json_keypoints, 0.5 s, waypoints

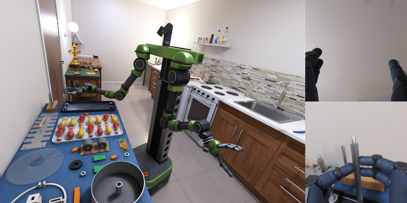R 648 -540 142, 100 -1 0, -1 -100 0, 6, tips 0 -11 128, 12 12 130, -12 12 130. L 192 730 191, 22 97 8, 2 8 -100, 126, tips 0 75 145, 12 -74 147, -12 -74 147. Base. Camera 864 795 652, -65 -66 -39, -75 65 15
{"right": {"points": [528.2, -539.5, 142.0, 648.3, -527.3, 142.4, 648.1, -553.3, 142.4], "thumb": [0.0, -11.0, 127.9], "index": [11.5, 12.1, 129.8], "middle": [-11.5, 12.1, 129.8]}, "left": {"points": [165.7, 613.3, 181.3, 193.2, 735.6, 117.8, 190.6, 724.5, 263.5], "thumb": [0.0, 75.2, 145.4], "index": [11.5, -74.1, 146.5], "middle": [-11.5, -74.1, 146.5]}, "base": [0.0, 0.0, 0.000]}

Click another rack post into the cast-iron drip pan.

{"right": {"points": [526.3, -538.2, 131.4, 646.4, -528.9, 131.8, 646.3, -548.9, 131.8], "thumb": [0.0, -1.8, 122.0], "index": [11.5, 4.3, 125.5], "middle": [-11.5, 3.7, 125.0]}, "left": {"points": [165.4, 613.4, 181.8, 192.8, 735.4, 117.8, 190.9, 724.8, 263.5]}, "base": [0.1, 0.2, 0.000]}
